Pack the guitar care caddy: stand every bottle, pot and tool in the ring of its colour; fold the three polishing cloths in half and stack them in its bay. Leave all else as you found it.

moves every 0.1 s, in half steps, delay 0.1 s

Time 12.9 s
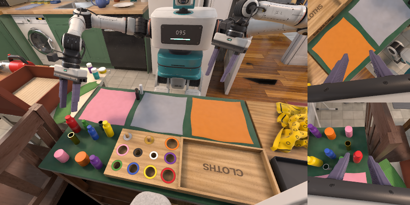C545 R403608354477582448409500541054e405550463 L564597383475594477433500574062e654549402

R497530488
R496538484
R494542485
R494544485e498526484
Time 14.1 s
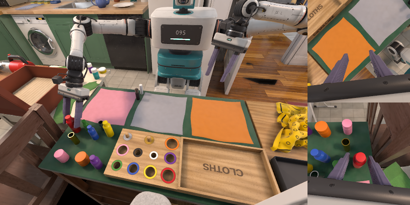C545 R401626347477582448409500541054e405556455 L564597383475594477433500574062e654549402

hold
R502500500500500500491
hold
R500500500
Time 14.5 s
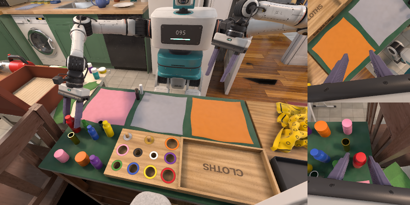C545 R401626347476582448409499541054e405556455 L564597383475594477433500574062e654549402

hold
R500500500500500500491
R500500500
R500500500500500500491
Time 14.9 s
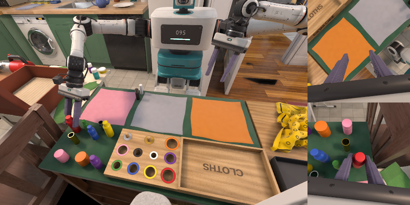C545 R401626347476582448409499541036e405556455 L564597383475594477433500574062e654549402

hold
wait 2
R500490500500500500491
R500478500
R500456500
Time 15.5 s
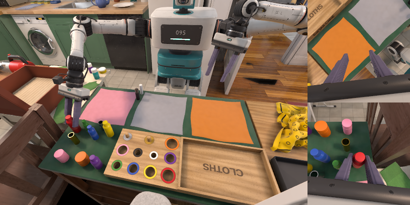C545 R401625347476582448409499541035e405556455 L564597383475594477433500574062e654549402

R500436500
R500420500
R501412498e505472505
R513412493500498500500e510466498
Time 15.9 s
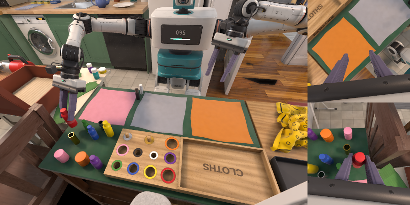C545 R401613347476582448409499541035e406553456 L564597383475594477433500574062e654549402

R530422487500496500500e513466487
R554450475500492500500e516474474
R574478464500490500500e521478464
R583496460500488500500
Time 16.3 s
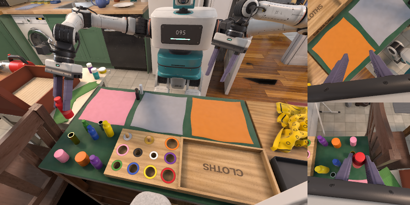C545 R408596344478582447407500538035e408546453 L564597383475594477433500574062e654549402

R585498460500488500500
R585500460500488498500
R585500460498488499500
R586500462498488500500
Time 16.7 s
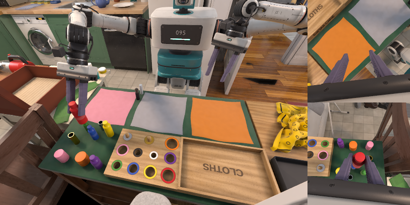C545 R426596335483582446404500530035e414543443 L564597383475594477433500574062e654549402

R586498462500488500500e538486452
R585500460500488500500e542486451
R583504458500488500500e543494453
R583508458500488498500e545498453
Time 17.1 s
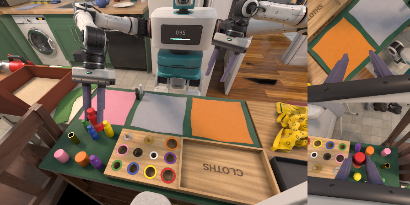C545 R445596326488582444402500521035e422540432 L564597383475594477433500574062e654549402

R582512456498488499500
R580516455498488500500
R578518455500488500500
R580518455500490500500
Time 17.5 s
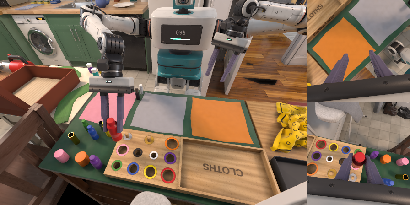C545 R463599316493582443401500512035e433541421 L564597383475594477433500574062e654549402

R580518455498490500500
R579516453498490500500
R577516453498490499500
R578518455498488499500
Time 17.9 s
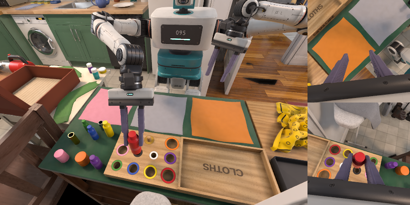C545 R480603306497582443400500504035e447545410 L564597383475594477433500574062e654549402

R578518455498488500500
R578520455498490500500
R574526456498492500500
R552534469498494500500
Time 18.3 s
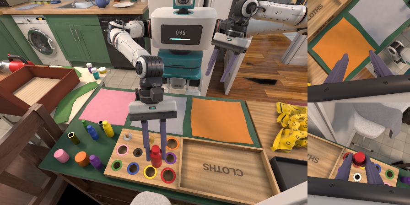C545 R497607296503582443400500496035e464553402 L564597383475594477433500574062e654549402

R527540484498496500500
R508532492
R501522498
hold
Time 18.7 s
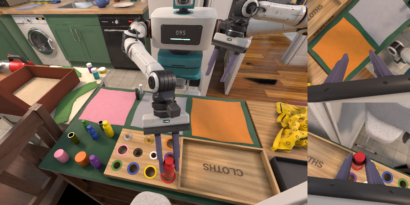C545 R505615291504582443400500493035e475560400 L564597383475594477433500574062e654549402

R500502500
hold
hold
R498500500
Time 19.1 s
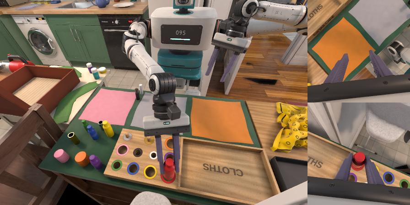C545 R505616291504582443400500493035e475560400 L564597383475594477433500574062e654549402

R498502500
R496504499
R498506499
R498506500
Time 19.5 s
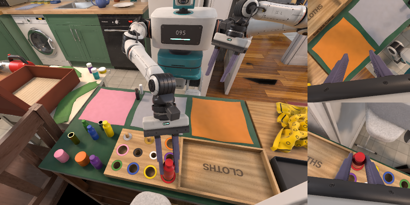C545 R505617291504582443400500493035e475561400 L564597383475594477433500574062e654549402

R500506500
R500508500
R500510500
R500510500
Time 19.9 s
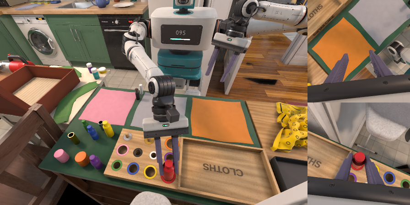C545 R505619291504582443400500493035e475561400 L564597383475594477433500574062e654549402

R500508500
R500508500
R500510500
R500510500
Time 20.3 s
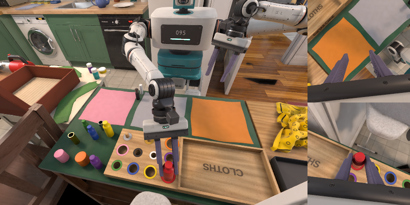C545 R505621291504582443400500493035e475562400 L564597383475594477433500574062e654549402

R500510500
R500510500
R500510500
R500508500
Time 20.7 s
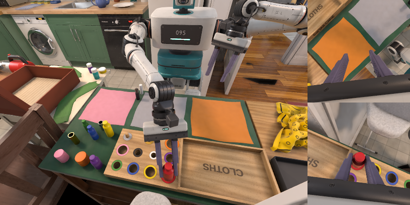C545 R504623291504582443400500493035e475564399 L564597383475594477433500574062e654549402

R500508502
R500512500
R500514500
R500502500500500500500
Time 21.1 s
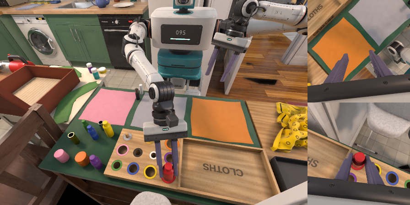C545 R504624291504582442400500493035e474564399 L564597383475594477433500574062e654549402

hold
hold
hold
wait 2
R500502500502500500515
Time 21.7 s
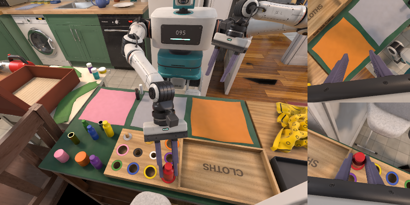C545 R504624291504581442400500493035e474564400 L564597383475594477433500574062e654549402

hold
hold
R502500500
hold
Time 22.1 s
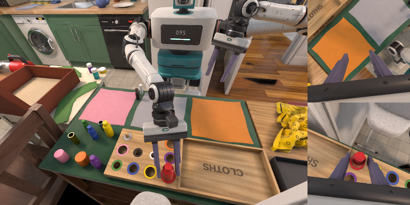C545 R504624291504582443400500493050e475564399 L564597383475594477433500574062e654549402

hold
R500496500
R499490504
R500478508
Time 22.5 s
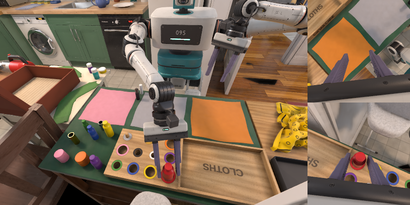C545 R505623291505582443400500492050e475564399 L564597383475594477433500574062e654549402

R497460513
R496442519
R496426528
R490422535
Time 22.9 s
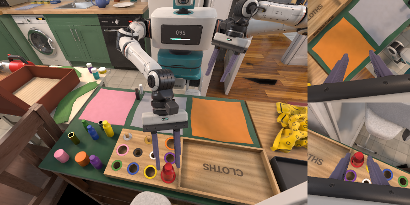C545 R504613294504582442400500493050e470558401 L564597383475594477433500574062e654549402

R467440545
R446466551500502500500
R433486555502504500500
R427496558502504500500
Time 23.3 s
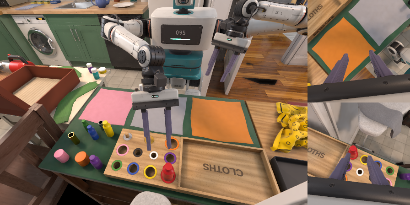C545 R496602305504581442400500494050e456547406 L564597383475594477433500574062e655549402

R425502558
R425502556502502500500
R425504556502504500500
R425504556502504501500e435490556
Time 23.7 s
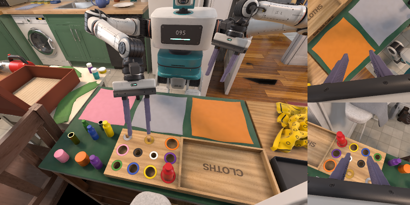C545 R480601317503581442400501496050e437544416 L564597383475594477433500574062e655549402

R425502556502504501500
R427500556502504500500
R427502558502504500500
R427502558
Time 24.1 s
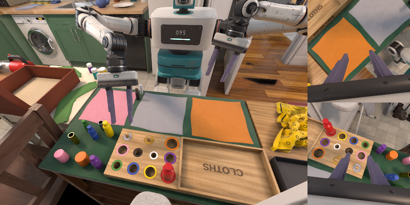C545 R464602330501581442400500499050e423543430 L564597383475594477433500574062e655549402

R427502556502504501500
R428506554502504500497
R438526541e467518553
R450550524500502500500
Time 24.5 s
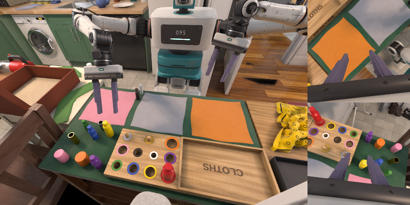C545 R448603342500582442400500501050e412546445 L564597383475594477433500574062e655549402

R471566500
R491574486
R500568482
R500558484
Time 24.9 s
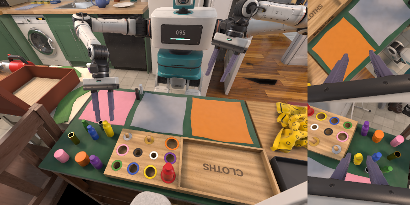C545 R443617342499582442400500502047e409552448 L564597383475594477433500574062e655549402

R501546485
R502536489
R501522494
R499514496e504496493
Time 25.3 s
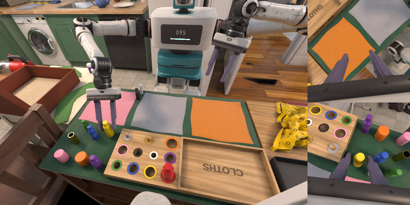C545 R443627339499582442400500502047e410556444 L564597383475594477433500574062e654549402

Re503492497
hold
hold
hold
R500500500500500500491
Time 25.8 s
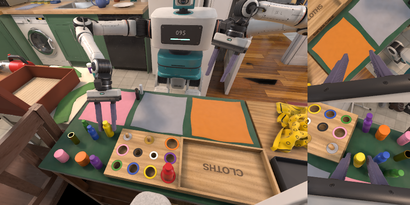C545 R443628339499582442400500502047e410555443 L564597383475594477433500574062e654549402

hold
hold
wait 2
R500500500500500500491
hold
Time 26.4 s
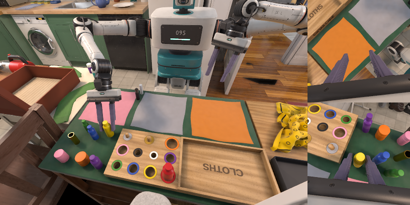C545 R443628339499582442400500502031e410555443 L564597383475594477433500574062e654549402

R500500500500500500491
hold
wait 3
R500492500
R500478500
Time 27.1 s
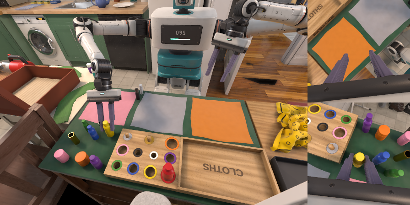C545 R443628339499582442400500502031e410555443 L564597383475594477433500574062e654549402

R500456500
R500440500
R505428495
R513424485
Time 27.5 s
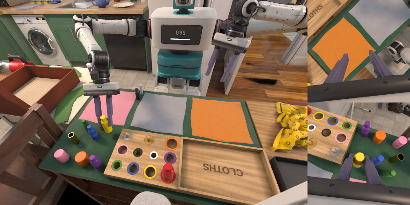C545 R443617339499582442400500502031e410553444 L564597383475594477433500574062e654549402

R534446468
R554474451
R562492440e552482431
R564498438
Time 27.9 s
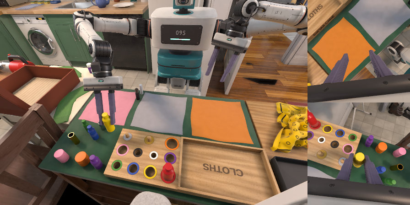C545 R452608331499582443400500502031e415548437 L564597383475594477433500574062e654549402

R562500439
R562502440
R564502440
R564502440
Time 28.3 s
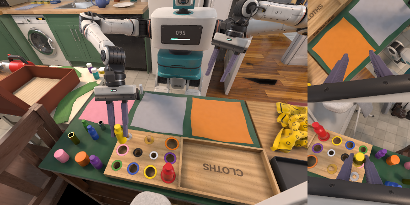C545 R466608317499582443400500502031e428547423 L564597383475594477433500574062e654549402

R564502440
R562500439499502502500
R562502439
R560504441498500500500
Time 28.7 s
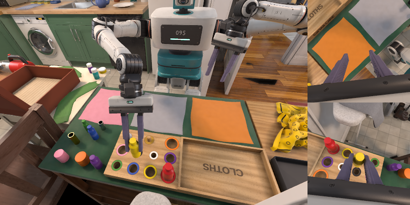C545 R480608304498582443400500503031e444549410 L564597383475594477433500574062e654549402

R546518452
R532532468
R516538482
R504536493
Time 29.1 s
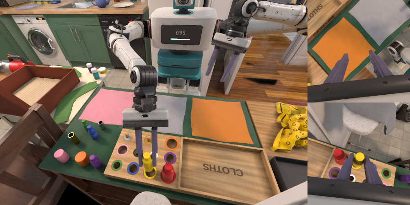C545 R489614295498582443400500503031e460555403 L564597383475594477433500574062e654549402

R500526500
R498516500
hold
hold
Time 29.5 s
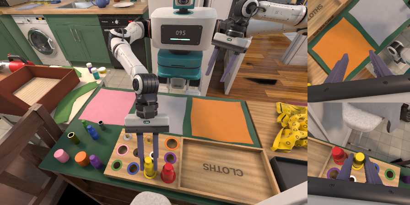C545 R489619294498582442400500503031e461558402 L564597383475594477433500574062e654549402

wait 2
R500502500
R502504500
R502504501
R500504502
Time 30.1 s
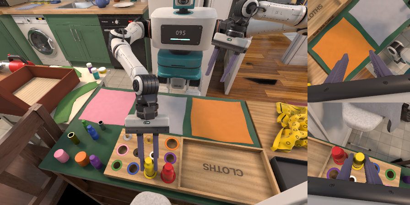C545 R489619294498582442400500503031e461559402 L564597383475594477433500574062e654549402

R500506500
R500510498
R500510500
R500510500
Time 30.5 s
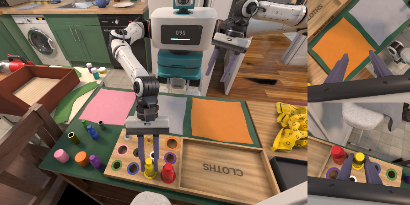C545 R489621294498582442400500503031e461560402 L564597383475594477433500574062e654549402

R500510500
R500510500
R500510500
R500510500
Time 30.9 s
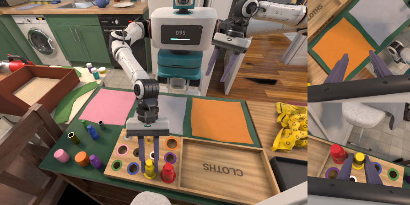C545 R489623294498582442400500503031e461561402 L564597383475594477433500574062e654549402

R500510500
R500510500
R500510500
R500508500
